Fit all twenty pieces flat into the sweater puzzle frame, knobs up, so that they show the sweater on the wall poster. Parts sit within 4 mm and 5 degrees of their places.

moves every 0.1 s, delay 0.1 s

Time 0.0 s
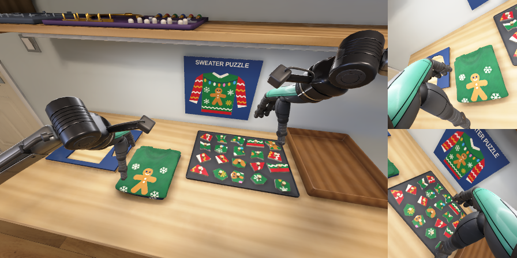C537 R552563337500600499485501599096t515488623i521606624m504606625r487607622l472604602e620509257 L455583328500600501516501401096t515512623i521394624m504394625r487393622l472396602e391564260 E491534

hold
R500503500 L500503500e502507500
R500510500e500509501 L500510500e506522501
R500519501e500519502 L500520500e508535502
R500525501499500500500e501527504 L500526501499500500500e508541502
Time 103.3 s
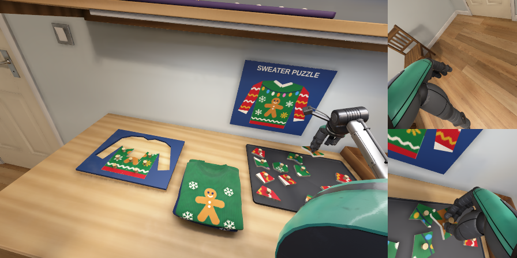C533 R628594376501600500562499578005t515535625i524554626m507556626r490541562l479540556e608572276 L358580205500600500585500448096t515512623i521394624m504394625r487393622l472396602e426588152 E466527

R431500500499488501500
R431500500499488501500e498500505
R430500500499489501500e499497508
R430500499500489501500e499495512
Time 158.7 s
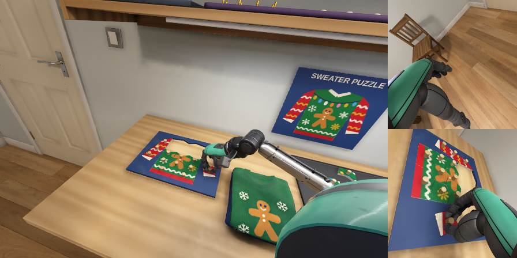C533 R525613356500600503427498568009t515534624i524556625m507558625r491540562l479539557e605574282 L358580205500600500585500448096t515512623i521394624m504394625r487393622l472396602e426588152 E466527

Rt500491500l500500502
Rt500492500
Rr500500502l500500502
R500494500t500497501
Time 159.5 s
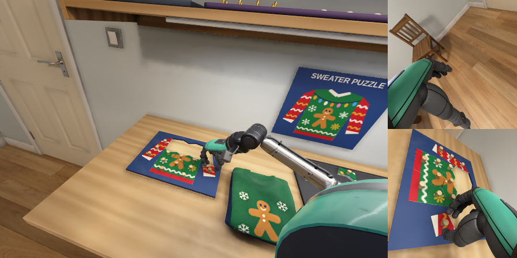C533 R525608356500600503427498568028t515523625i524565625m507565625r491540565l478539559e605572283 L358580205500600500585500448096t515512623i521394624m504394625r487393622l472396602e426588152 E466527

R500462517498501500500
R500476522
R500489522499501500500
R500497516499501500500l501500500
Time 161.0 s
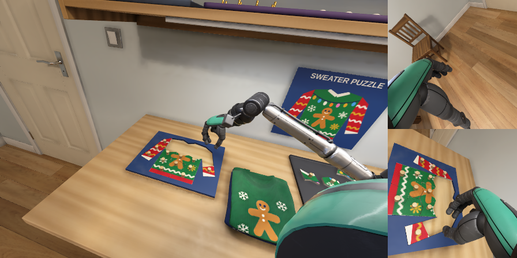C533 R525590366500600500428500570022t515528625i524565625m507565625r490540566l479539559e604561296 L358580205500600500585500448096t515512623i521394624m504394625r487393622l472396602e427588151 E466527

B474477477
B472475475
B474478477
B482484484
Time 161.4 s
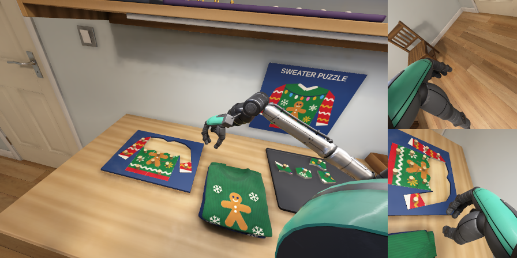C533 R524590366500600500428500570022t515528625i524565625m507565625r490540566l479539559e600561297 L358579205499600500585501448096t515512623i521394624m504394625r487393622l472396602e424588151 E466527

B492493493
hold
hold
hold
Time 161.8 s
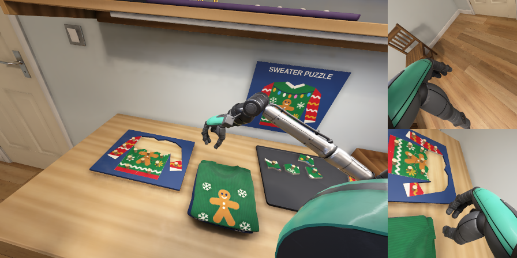C533 R525590366500600500428500570022t515528625i524565625m507565625r490540566l479539559e604561295 L358580205499600500585501448096t515512623i521394624m504394625r487393622l472396602e426588152 E466527

hold
R512500499500502500500
R522500498500505500500
R535500497500508500500
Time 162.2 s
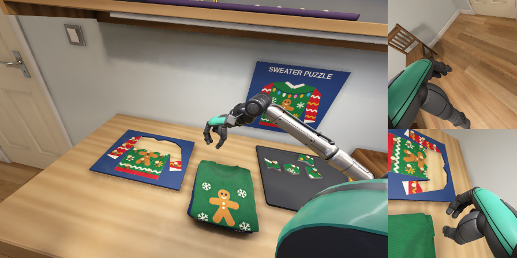C533 R528590366500600500430500571022t515528625i524565625m507565625r490540566l479539559e604562294 L358580205499600500585501448096t515512623i521394624m504394625r487393622l472396602e426588152 E466527

R548500497500510500500
R560501495500512500500
R567501495499514499500
R569500495499514499500
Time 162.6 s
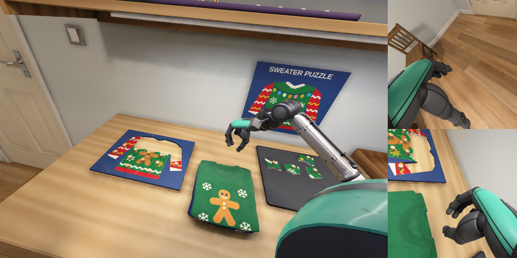C533 R549590364499600501442499581022t515528625i524565625m507565625r490540566l479539559e605573281 L358580205500600500585500448096t515512623i521394624m504394625r487393622l472396602e426588152 E466527

R569500495499514499500
R570501494499514499500
R570501494500515499500
R570500495500515499500
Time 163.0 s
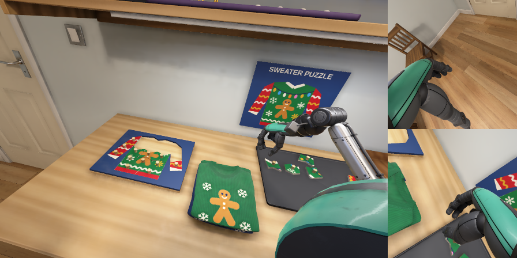C533 R578590362499600500460499592022t515528625i524565625m507565625r490540566l479539559e605579269 L358580205500600500585500448096t515512623i521394624m504394625r487393622l472396602e426588152 E466527

R569500495499514499500
R569501495499514499500e504496491
R569501495500515499500e505494493
R569500495500515500500
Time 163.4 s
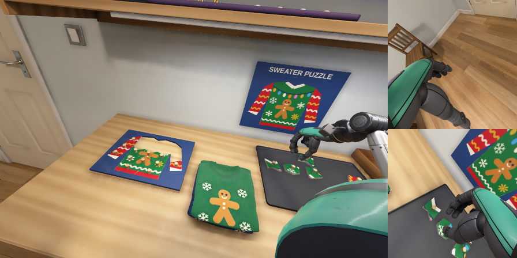C533 R608590360500600500480500598022t515528625i524565625m507565625r490540566l479539559e605580263 L358580205500600500585500448096t515512623i521394624m504394625r487393622l472396602e426588152 E466527

R569500495500514500500
R569500495500514499500
R569501495500515499500
R569503495500515499500
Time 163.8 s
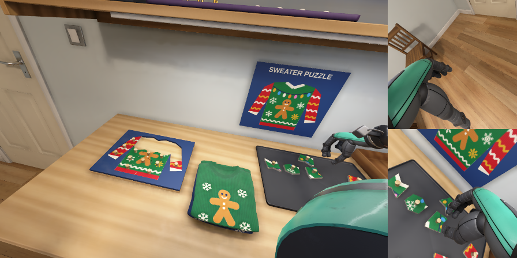C533 R637590358499600500501500600022t515528625i524565625m507565625r490540566l479539559e608577263 L358580205500600500585500448096t515512623i521394624m504394625r487393622l472396602e426588152 E466527

R568507495500514499500
R565513495500513499500
R559520496500513499500
R545526497500510498500
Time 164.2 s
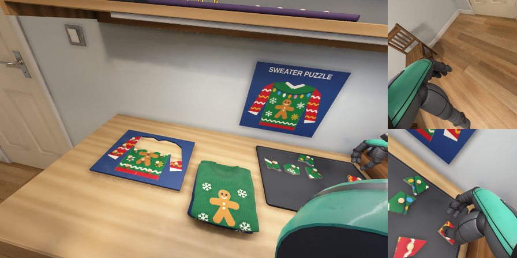C533 R665594355498600500521500598022t515528625i524565625m507565625r490540566l479539559e611570269 L358580205500600500585500448096t515512623i521394624m504394625r487393622l472396602e426588152 E466527

R530529499500507498500
R516526500
R506520500
R501511500
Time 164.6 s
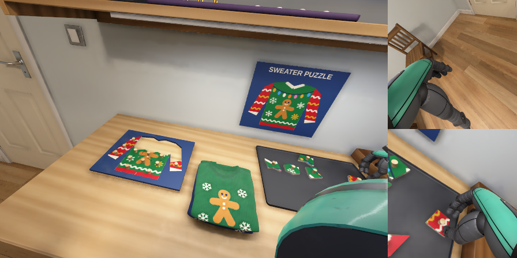C533 R676605355499600500529500596022t515528625i524565625m507565625r490540566l479539559e611567274 L358580205500600500585500448096t515512623i521394624m504394625r487393622l472396602e426588152 E466527

R500504500
R500500501
hold
hold
R499501502
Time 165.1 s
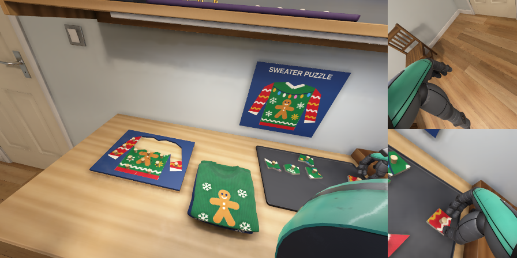C533 R677607355500600500529500596022t515528625i524565625m507565625r490540566l479539559e611568274 L358580205500600500585500448096t515512623i521394624m504394625r487393622l472396602e426588152 E466527

R499503504
R499506504
R500508502
R500511501
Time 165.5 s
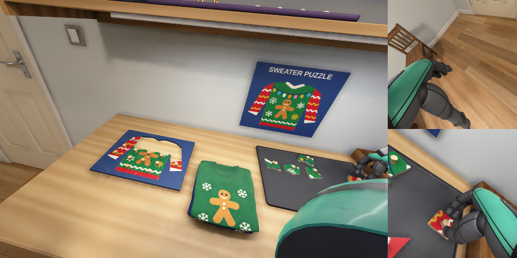C533 R676609356500600500529500596022t515528625i524565625m507565625r490540566l479539559e610568275 L358580205500600500585500448096t515512623i521394624m504394625r487393622l472396602e426588152 E466527

R500511500t500503500i500497500m500497500
R500508500t500505499i500498500m500499500r500500499
R500505500t500505499m500498500r500500498l500500498
Rt500505500i500496500m500496500r501500500l500499500
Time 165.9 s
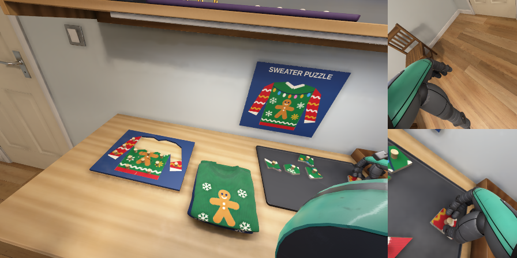C533 R676613356500600500529500596017t515531624i524563626m507563625r490540566l479539559e610569276 L358580205500600500585500448096t515512623i521394624m504394625r487393622l472396602e426588152 E466527

R500501500i500495500m500495500r500500501l500500501
Rt500503500i500494500m500495500
Rt500505500i500494500m500495500
Ri500494500m500495500
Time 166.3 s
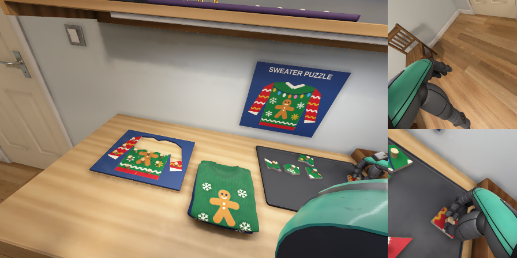C533 R676614356500600500529500596009t515535625i524558626m507559625r490540566l478539560e610569276 L358580205500600500585500448096t515512623i521394624m504394625r487393622l472396602e426588152 E466527

Rt499500500m500499500
Rt500504499i499498499m499498499r500500499l500500499
R500498499t500505498r500500497l500500497
R500487499t501505498
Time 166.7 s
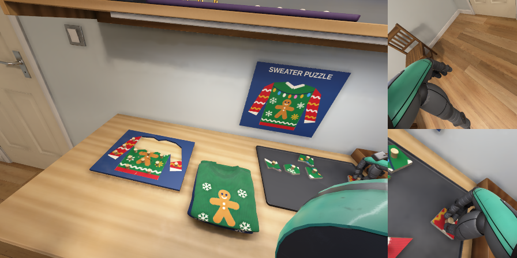C533 R676613356500600500529499596006t515535625i524555626m506557626r490540566l478539560e610569276 L358580205500600500585500448096t515512623i521394624m504394625r487393622l472396602e426588152 E466527

R498475501499501500500m500499499r500500497
R487466508500503500500r500501498l501501498
R472464515500505500500e502502491
R457471522500507500500
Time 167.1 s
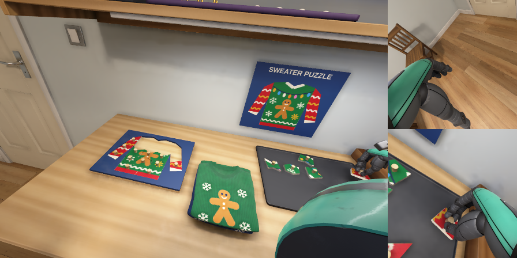C533 R672603358500600501532499595006t515536624i523556626m506557625r490540562l479540556e610568275 L358580205500600500585501448096t515512623i521394624m504394625r487393622l472396602e426588152 E466527

R445480527500509501500
R439489528500510501500
R437493528500511501500
R436496526500511501500
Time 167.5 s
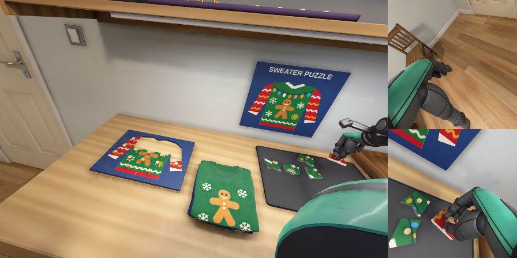C533 R649595369501600500545499590006t515536624i523556626m506557625r490541562l479540556e609572272 L358580205500600500585500448096t515512623i521394624m504394625r487393622l472396602e426588152 E466527

R435497523500511501500e497500511
R434499521500511501500e498497514
R434500519500511501500e497495519
R433499518500511501500e495492524
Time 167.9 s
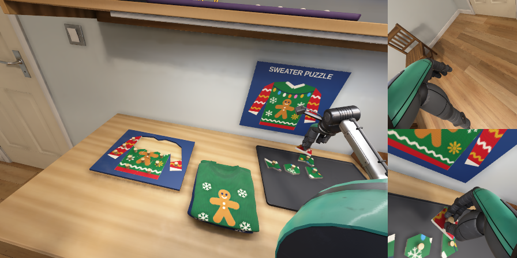C533 R625594378501600500557499582006t515536624i523556626m506557625r490541562l479540556e607573276 L358580205500600500585500448096t515512623i521394624m504394625r487393622l472396602e426588152 E466527

R433498515500511501500e494488528
R432498513500511501500e494483531
R432499510500511501500
R438499507500510501500t499503499r500500499
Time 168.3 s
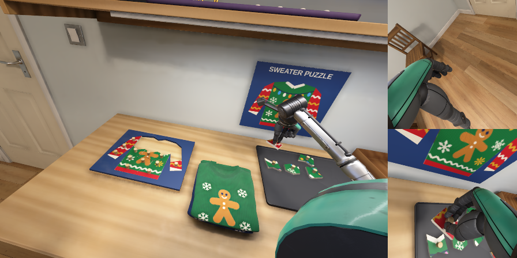C533 R592594385501600500571499570006t515536624i523556626m506557625r490541562l479540556e605568288 L358580205500600500585500448096t515512623i521394624m504394625r487393622l472396602e426588152 E466527

R445499505500509501500
R449500503500509502500
R449499502500508502500
R447499501499508501500
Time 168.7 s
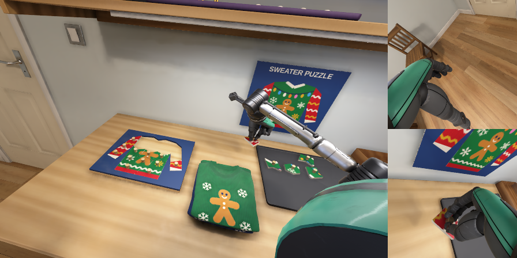C533 R572594387501600501580499560006t515536624i523556626m506557625r490541561l479540556e600560301 L358580205500600500585500448096t515512623i521394624m504394625r487393622l472396602e426588152 E466527

R449500500499507501500
R453500499500507501500
R456499498500506501500e473496519
R457498497500506500500e483473522
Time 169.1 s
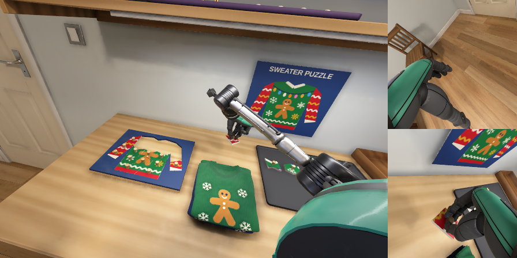C533 R548594387500600500587500549006t515536624i523556626m506557625r490541561l479540556e583567311 L358580205500600500585500448096t515512623i521394624m504394625r487393622l472396602e426588151 E466527

R459498495500506500500e485463523
R459500494500507501500e481465521
R456500494500507501500e474469519
R446501491500508501500e462470519
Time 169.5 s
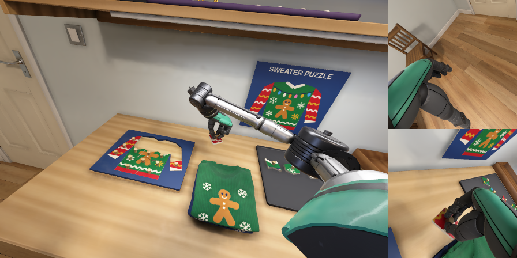C533 R530595385500600501592500540006t515536624i523556626m506557625r490541561l479540556e575555321 L358580205500600500585500448096t515512623i521394624m504394625r487393622l472396602e426588152 E466527

R438503488500510501500e449473518
R437505486500510500500e443480513
R441509485499509500500e444489506
R452514486499508500500e452494501
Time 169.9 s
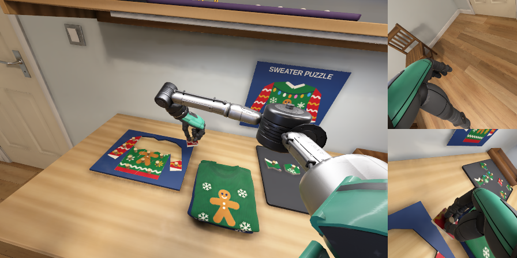C533 R508596381500600501596500529006t515536624i523556626m506557625r490541561l479540556e555544328 L358580205500600500585500448096t515512623i521394624m504394625r487393622l472396602e426588152 E466527

R465518489500506501500e463500499
R480519494
R491517497500501501500
R498510499
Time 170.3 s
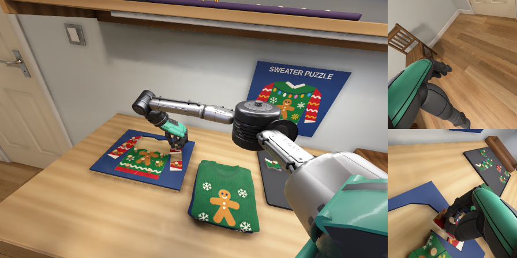C533 R492604376500600501598500520006t515536624i523556626m506557625r490541561l479540556e539544328 L358580205500600500585500448096t515512623i521394624m504394625r487393622l472396602e426588152 E466527

hold
hold
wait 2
Rt501503500i500498499
hold
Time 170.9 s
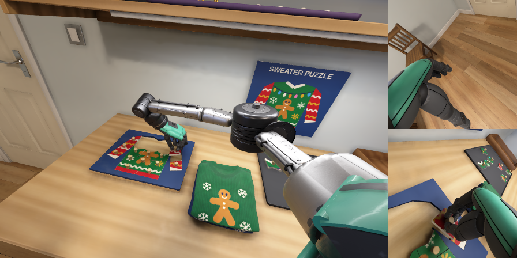C533 R491606376499600501598501520006t515536624i523556626m506557625r490541561l479540556e538545328 L358580205500600500585500448096t515512623i521394624m504394625r487393622l472396602e426588152 E466527

R501499500
hold
hold
R500500499
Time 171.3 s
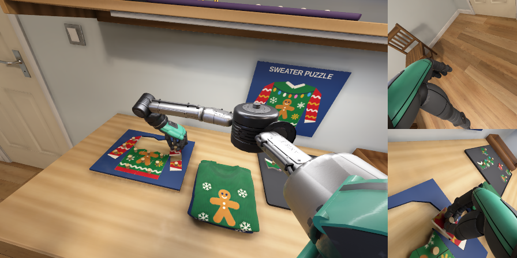C533 R491606376499600501598501520006t515536625i524556625m506557625r490541561l479540556e538545328 L358580205500600500585500448096t515512623i521394624m504394625r487393622l472396602e426588152 E466527

R501501498499497498500
R502502496498495497500
R502505495498495497500
R502508496499497498500
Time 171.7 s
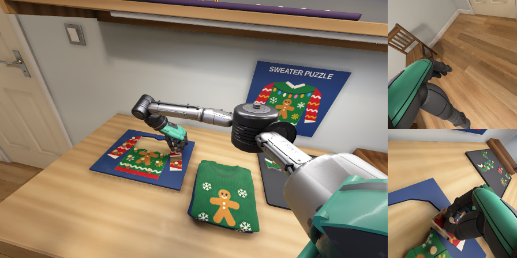C533 R492606375502600499597498524006t515536625i524556625m506557625r490541561l479540556e538545328 L358580205500600500585500448096t515512623i521394624m504394625r487393622l472396602e426588152 E466527

R501509498
R500507500
R499505500
R500504500
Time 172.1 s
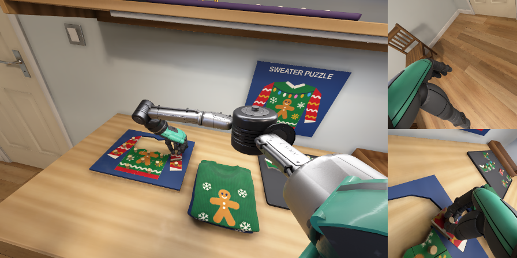C533 R492609374503600499597497526006t515536625i524556625m506557625r490541561l479540556e538547328 L358580205500600500585500448096t515512623i521394624m504394625r487393622l472396602e426588152 E466527

R500504500
R500504500
R500504500
R501504499
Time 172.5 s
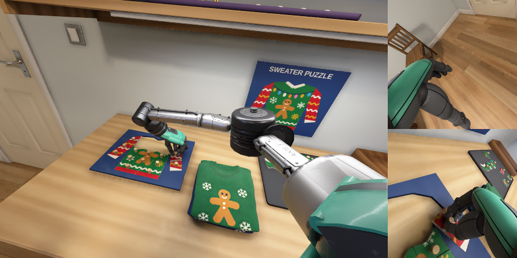C533 R492612374503600499597497526006t515536625i524556625m506557625r490541561l479540556e538547328 L358580205500600500585500448096t515512623i521394624m504394625r487393622l472396602e426588152 E466527

R500503498
R500502498
R500501499
hold
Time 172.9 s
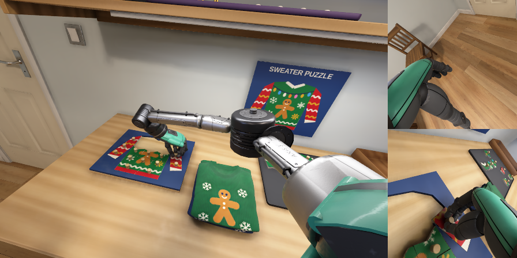C533 R492613374503600499597497526006t515536625i524556625m506557625r490541561l479540556e538548327 L358580205500600500585500448096t515512623i521394624m504394625r487393622l472396602e426588152 E466527

hold
Rt500502500i500499500m500499500
Rt501500500i500500501m500499500
Rt500499500i500501500m500501500
Rt500498500i500502500m500502500
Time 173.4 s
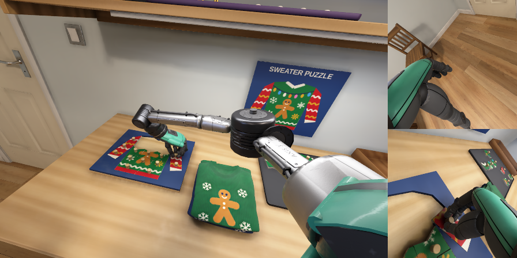C533 R492613374503600499597497526007t515536625i524556626m506557626r490541561l479540556e538548327 L358580205500600500585500448096t515512623i521394624m504394625r487393622l472396602e426588152 E466527

Rt500498500i500503500m500503500
Rt500497500i500503500m500503500
Rt500494500i500507500m500506500r500500502l500500501
Rl500499502
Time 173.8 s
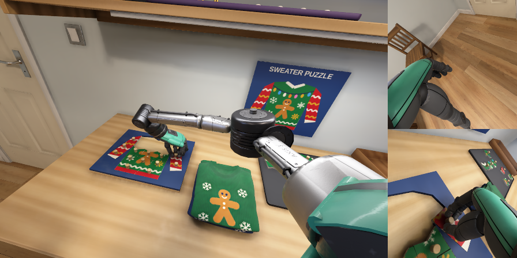C533 R492613374503600499597497526012t515533625i524559626m506561625r490541561l479540556e538548327 L358580205500600500585500448096t515512623i521394624m504394625r487393622l472396602e426588152 E466527

Rl500499503
Rr500500502
Rr500500502
Rr500500502l500500501
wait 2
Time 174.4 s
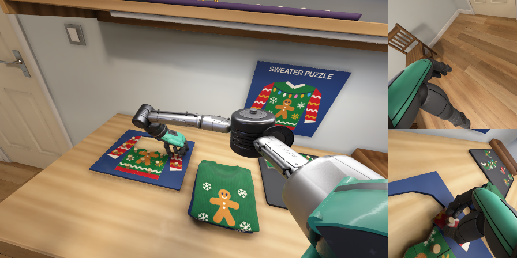C533 R492613374503600499597497526022t515528625i524565626m506565625r490541565l478539559e538548327 L358580205500600500585500448096t515512623i521394624m504394625r487393622l472396602e426588152 E466527

R501494500
R501482500500499500500
R509472504500498500500e511482504
R522467510500497500500e523477504
R538469516499495500500
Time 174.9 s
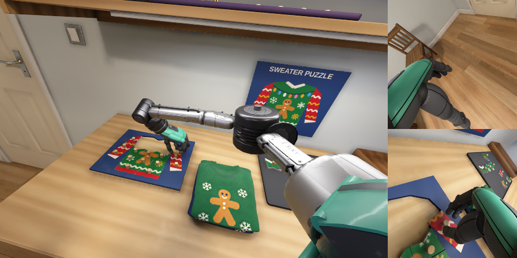C533 R494606374503600499596497527022t515528625i524565626m506565625r490541566l478539559e540545328 L358580205500600500585500448096t515512623i521394624m504394625r487393622l472396602e426588152 E466527

R552476520499493500500
R561484522500492500500
R565489521500492501500
R566494518500492500500e555493486
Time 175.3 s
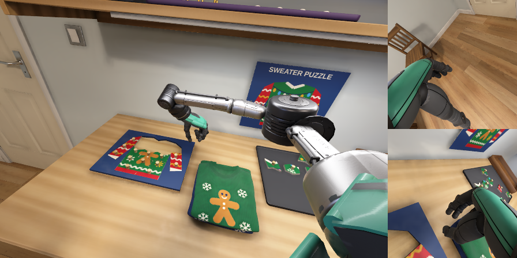C533 R514596382503600499593498536022t515528625i524565626m506565625r490541566l478539559e559539328 L358580205500600500585500448096t515512623i521394624m504394625r487393622l472396602e426588152 E466527

R567497514500491500500e554493481
R567499510500490500500
R568499507500490500500
R569500503500491500500
